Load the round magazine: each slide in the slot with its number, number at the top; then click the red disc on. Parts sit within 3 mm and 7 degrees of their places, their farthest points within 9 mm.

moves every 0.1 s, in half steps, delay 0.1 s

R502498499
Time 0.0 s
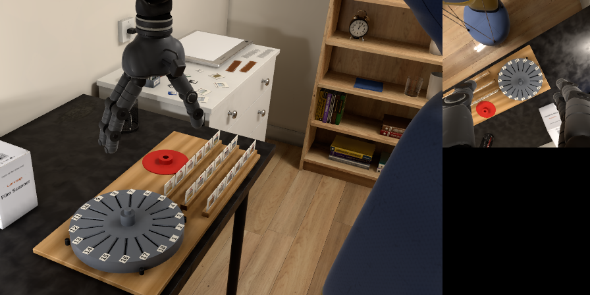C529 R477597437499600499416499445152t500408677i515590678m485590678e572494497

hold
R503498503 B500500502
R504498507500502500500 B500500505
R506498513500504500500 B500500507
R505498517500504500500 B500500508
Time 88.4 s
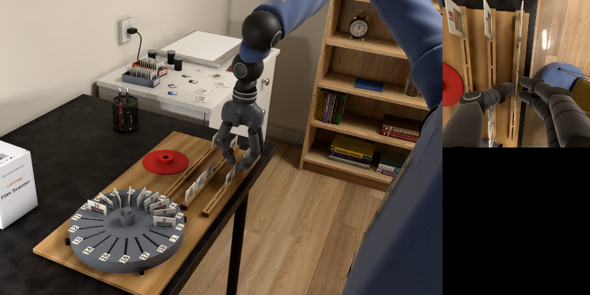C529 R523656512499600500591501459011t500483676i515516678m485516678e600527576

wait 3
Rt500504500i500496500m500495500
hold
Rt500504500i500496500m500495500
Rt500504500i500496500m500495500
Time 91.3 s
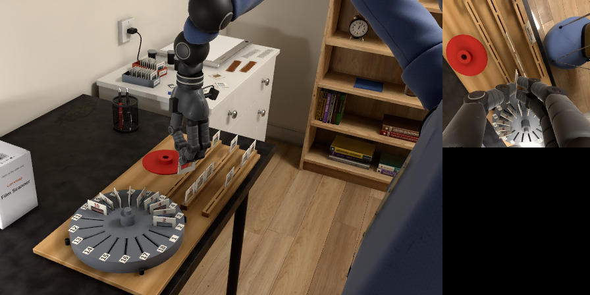C529 R487640485498600498558499419000t500490676i515510678m485509678e568518554

R406498429499540504500
R406498429499540504500
R406498429497540505500
R408498428498538507500e428522437
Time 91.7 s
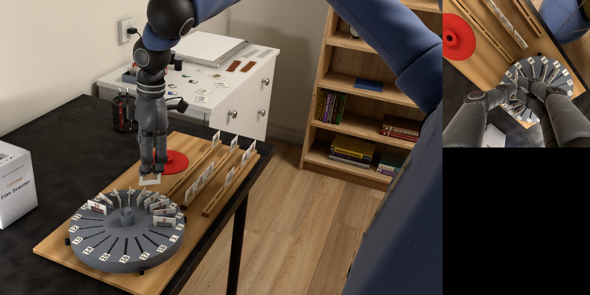C529 R469639472496600497536499407000t500490676i515510678m485509678e549522541

R414500433500536506500e433518433
R424506440499532504500e439524440
R439514454499526504500
R454522468499520504500
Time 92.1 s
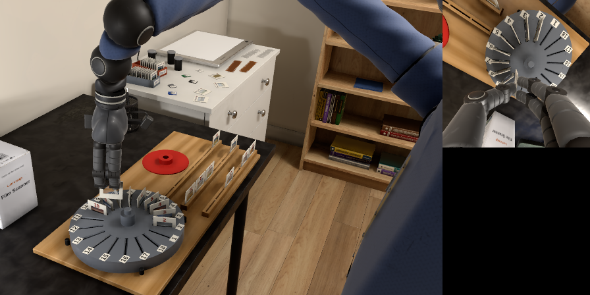C529 R448640455493600498505498400000t500490676i515510678m485509678e535526526

R470524478501514504500
R483522485
R493518490501502502500
R496514495
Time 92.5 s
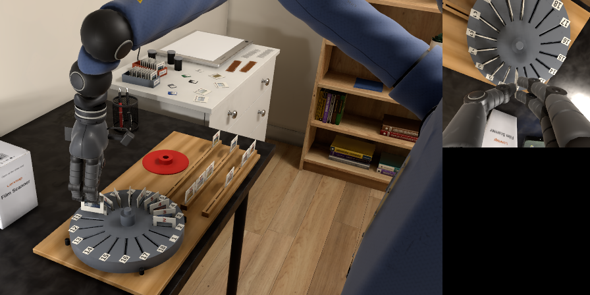C529 R440645450491600499495498400000t500490676i515510678m485509678e528531520

R499506498
hold
hold
R501498497
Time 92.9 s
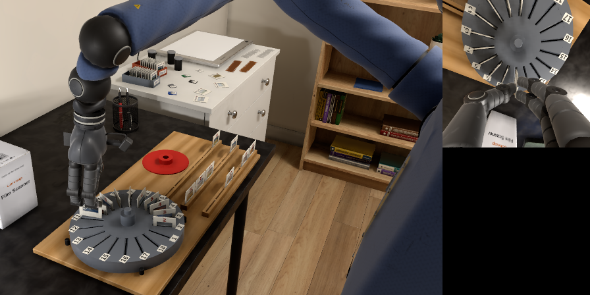C529 R440648450491600499494498400000t500490676i515510678m485509678e527532520

hold
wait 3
R504502499
R506506498498500501500
R506510498
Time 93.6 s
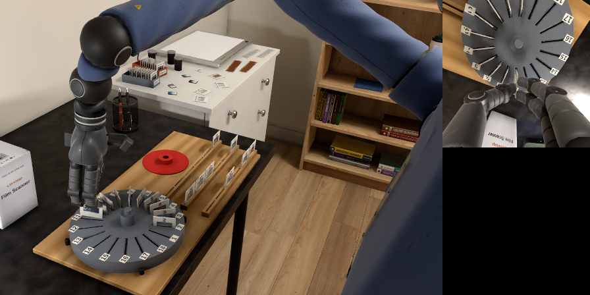C529 R440648450491600498494498400000t500490676i515510678m485509678e527532521

R504508499500500500500
R499508498501500496500
R497508499500500494500
R496510499499500492500
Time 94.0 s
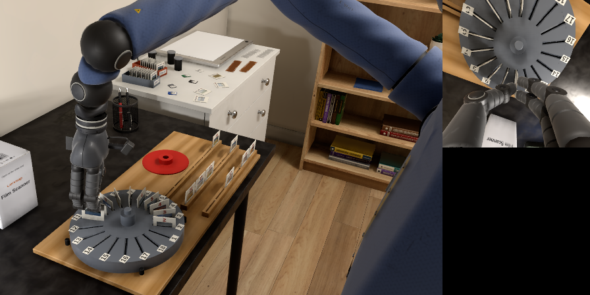C529 R440650450493600498494497400000t500490676i515510678m485509678e527534521

R496508499499500492500
R495508497500502494500
R497510497501502496500
R497510499501500496500
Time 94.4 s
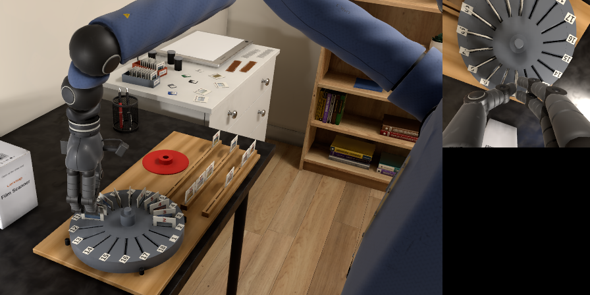C529 R439653450498600497493497400000t500490676i515509678m485509678e524536519

R499508498
R501508497e497504497
R501506497
hold
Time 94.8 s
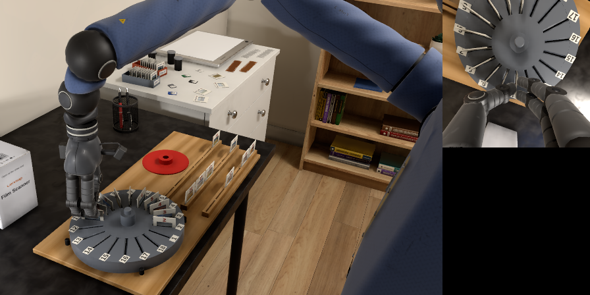C529 R439655450499600497494497400000t500490676i515509678m485509678e523537518

hold
Rt500510496m500492497
Rt500505498i500496498m500496498
Rt500499500i500501500m500501500
Rt500498500i500502500m500502500
Rt500497500i500503500m500503500
Rt500497500i500504500m500503500
Rt500496500i500504500m500505500
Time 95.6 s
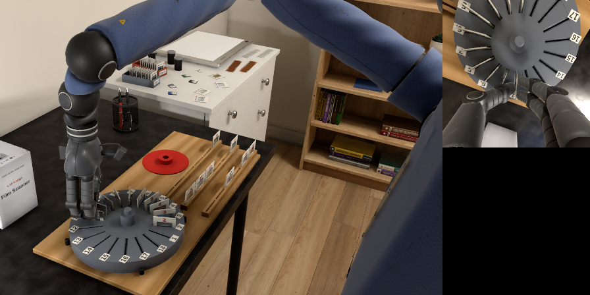C529 R439656450499600497494497400002t500487676i515512678m485511678e523537517

hold
Ri500502500
Rt500499500
Rt500499500
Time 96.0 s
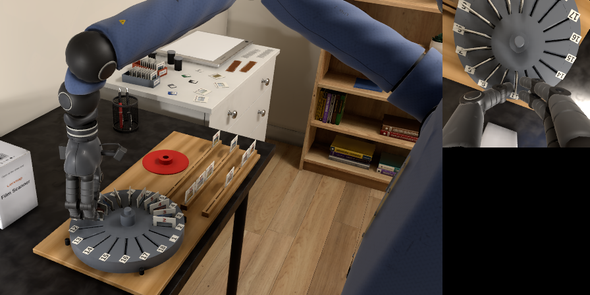C529 R439656450499600497494497400010t500483676i515515678m485516678e523537517

R501492497
R502484499
R508470504500496500500
R516458512500490500500
